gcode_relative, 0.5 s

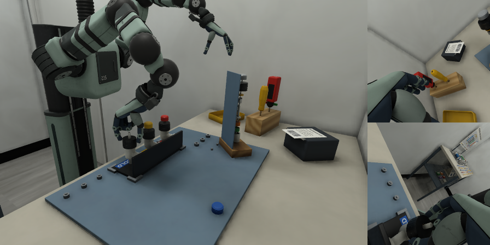R 407 -338 106, 0 0 -100, -100 -5 0, 26, tips 12 12 104, 13 66 105, 5 36 62, -9 33 55. L 571 114 319, 0 0 -100, -100 0 0, 81, tips 13 10 103, 18 -89 104, 3 -89 105, -11 -90 102. Base. Camera 691 -817 352, -25 91 -34, 96 27 2

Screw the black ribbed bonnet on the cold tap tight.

T1 G91 G1 X0.4 Y0.5 Z-1.8 A0.0 B0.0 C0.0 S17.5
T1 M100 (thumb) -0.1 6.7 0.1
T1 M100 (index) 0.2 -7.6 0.0
T1 M100 (middle) 0.0 0.0 -1.1
T2 G91 G1 X0.1 Y0.7 Z-0.1
